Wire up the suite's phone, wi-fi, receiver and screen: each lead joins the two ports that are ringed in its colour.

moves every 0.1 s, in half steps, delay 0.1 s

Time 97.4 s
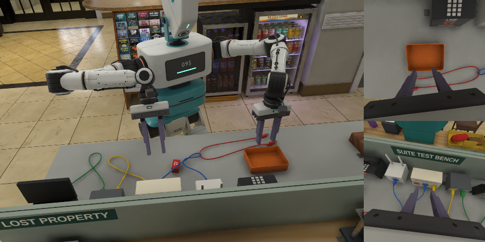C536 R469654412511584447401506488040e386598449 L573671443500600500403500475044e594600516

R600514555525480477500e534492480 L528502532500430500500
R603512557523478476500 L529500530500428500500
R603512557523478476500 L527500529500426500500
R603512557525478477500 L528502532502426501500e517490530
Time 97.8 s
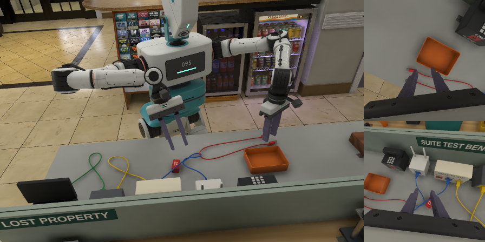C536 R493657425534588466407526476040e396596443 L580672450500600499433499426044e599598524

R602512556524476479500 L528502532502428501500e514486531
R591510550522478482500 L527506529500428500500e514492529
R579508543517484487500 L525512528500428500500e515498527
R560506532510490490500 L524516527500428500500e514500524
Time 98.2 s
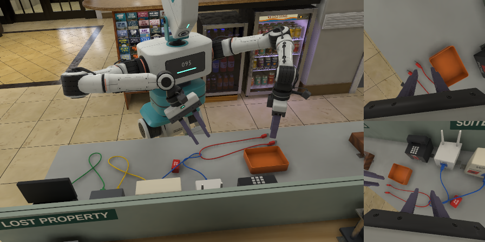C536 R511659435548587486415542468040e404597439 L585672456500600499475499403044e602596529

R543506522 L523520525500432500500e511500520
R525504512502498497500 L520522521500444500500
R514502508 L517520519502458501500
L513514514502476501500
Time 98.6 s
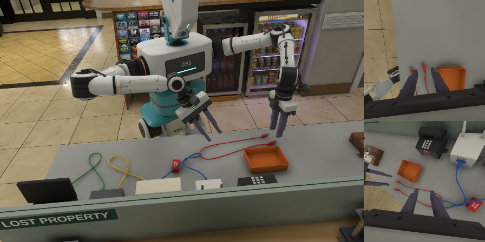C536 R522660440552585492418547467040e412597436 L590677461500600499524499403044e605597535

R502500501 L508510509500490500500
hold
hold
hold
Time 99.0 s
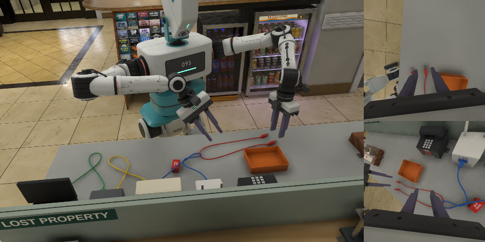C536 R522660441553585493419548467040e413598436 L592679464500600499535499406044e606598537

hold
L498512499500500500488
L499526497
L499540497
L500546496
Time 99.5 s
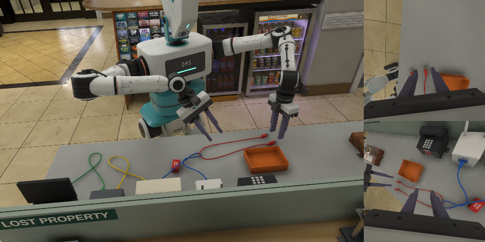C536 R522660441553585493419548467040e413598436 L592682463500600499535500406044e606599536

L499544497e498514487
L499536497
L501524498
L500514500
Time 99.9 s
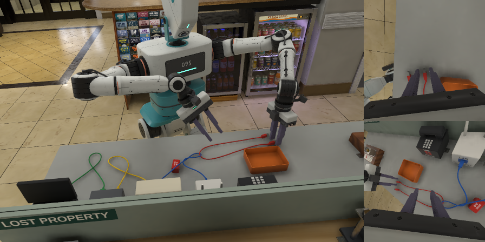C536 R522660441553585493419548467040e413598436 L592691463500600500535500406032e606602534

hold
L500502500
R500500500
hold
L500500500500502500468
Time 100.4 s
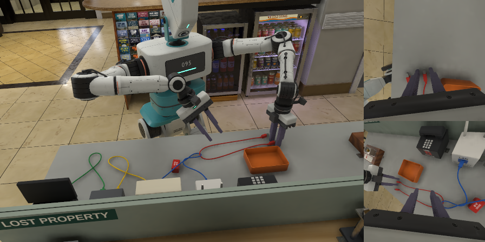C536 R522660441553585493419548467040e412598436 L592692463500600499535500406032e606603533

hold
L500500500500500500500
hold
hold
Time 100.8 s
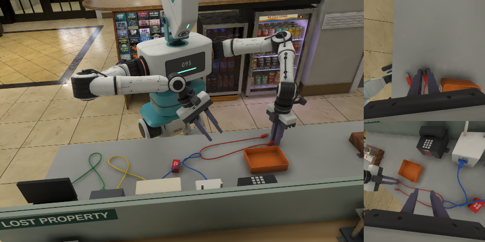C536 R522660441553585493419548467040e413598436 L592692463500600500534500406011e606603533

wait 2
L499490497
L498478496
L494462494498504499500
L491454492494512499500
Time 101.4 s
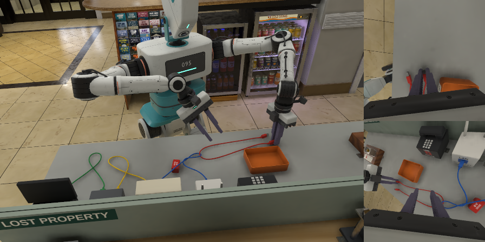C536 R522660441553585493419548467040e413598436 L592690462500600499534500406011e606602534

L483454486487524499500
R502500501 L475458479479534500500e505482524
R512498502499500497500 L469468473474546501500e510490531
R526496508498502492500 L465476469470556504500
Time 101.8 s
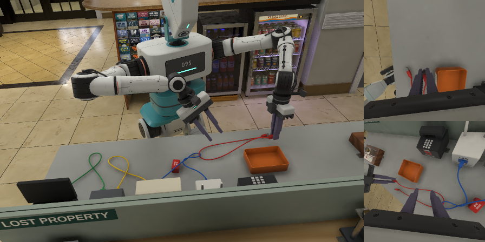C536 R523660441553585493419548467040e413597436 L587680458499599487514488402011e607598539

R549496514498504483500 L464482466467560509500
R569494521499506477500e534502492 L463484468467562513500
R585492525500508472500e552504490 L463482468468562516500
R595492527500510468500e558516487 L465482469470562517500
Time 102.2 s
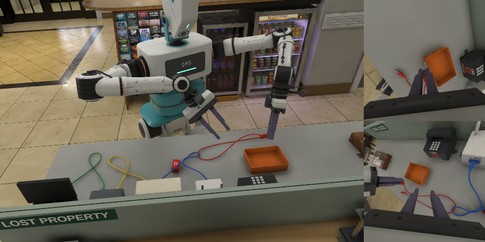C536 R532659443561578490424556468040e418598435 L580676452485594470477467408011e610603544

R593498523501510470500e565530487 L464482466472562521500
R582506517499508477500e564538488 L464484466475562523500
R564512509500506484500e555538492 L467484470480558523500
R546518501500504491500e540530495 L470486476483550522500
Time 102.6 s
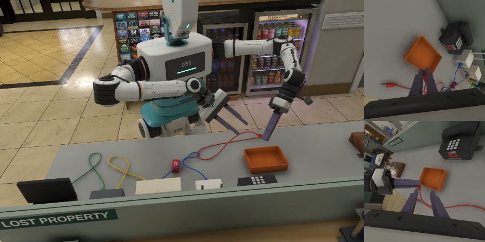C536 R552659448575565486434570473040e432603432 L572672445456583465447445436011e611612543

R530516496 L478490483488536516500
R518512497 L486494488492524509500
L494496494495512504500
hold
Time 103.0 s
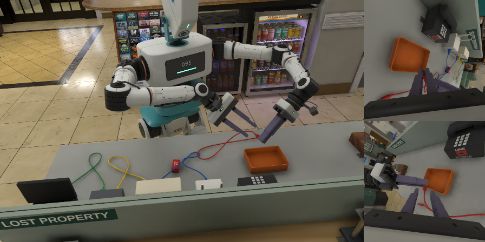C536 R559663448577562484436573474040e439608432 L567670441436573474439432459011e608619533

hold
L500500500
hold
hold
R509508496499500502500
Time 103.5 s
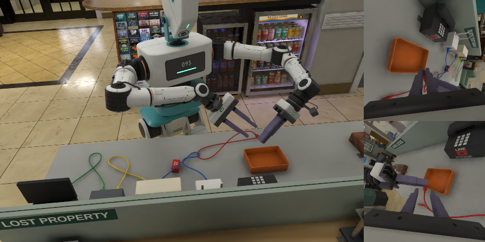C536 R559663448577562484437573474040e439608432 L567670441436573474439432459011e608619534

R518518492498498503500
R527526493500498504500
R529526494500500504500
R524522495
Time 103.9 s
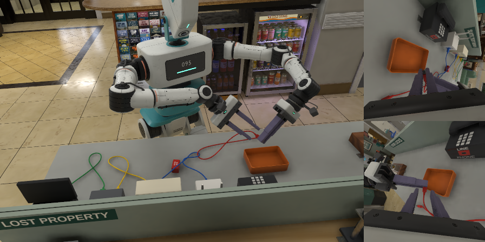C536 R564667447576564485435571473040e444609432 L567670441437573474439432459011e608619534

R516516496
R508508498
hold
hold
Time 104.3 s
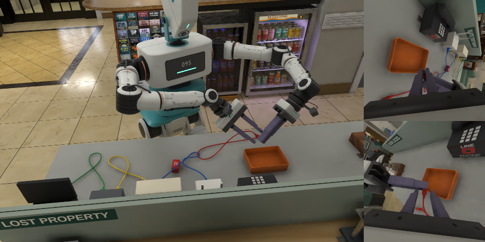C536 R567669446575564484434571473040e447611432 L567670441436573474439432459011e608619534

R500498500500500500460
hold
hold
hold
hold
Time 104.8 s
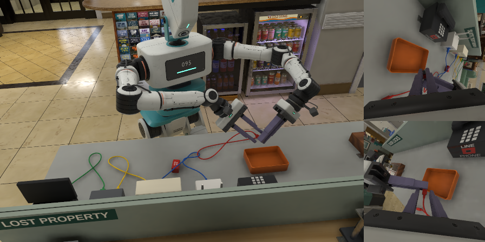C536 R567669446575564484434570473015e447611432 L567670441436573474439432459011e608619534

hold
R500500500
hold
hold
L500500500500500500517
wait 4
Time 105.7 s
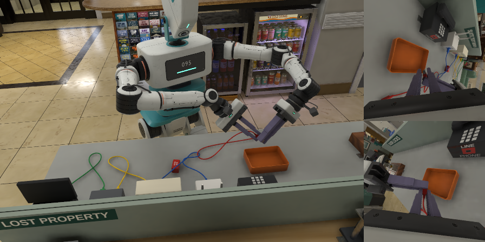C536 R567669446575564484434571473014e447611432 L567670441437573474439432459028e608619534

hold
L503496502
L511488504
L526478508500498500500
L544472511501492498500
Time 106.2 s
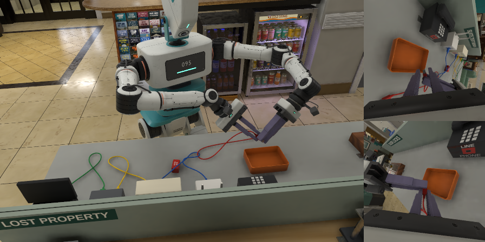C536 R567669446575564484434571473014e447611432 L569668441437573474439432459028e609618535

R499502495498502503500e505486503 L565478512502482497500
R493502484494506510500 L585492509505468496500e515486543
R487504470488512521500 L594506505505458496500e515486550
R478508450482520531500 L596516502503454495500
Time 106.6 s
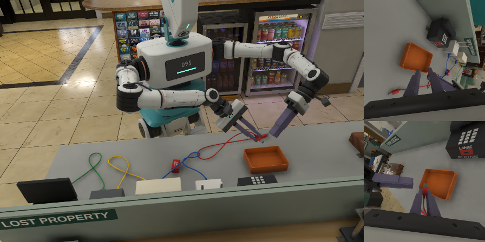C536 R566670444573566482432568473014e448608433 L582664443442574466444434450028e611616540

R470510432478526543500 L582520498505460496500
R464512422475528552500 L558516499505472496500
R463516419474528557500 L532510500502484497500
R465516420478526554500
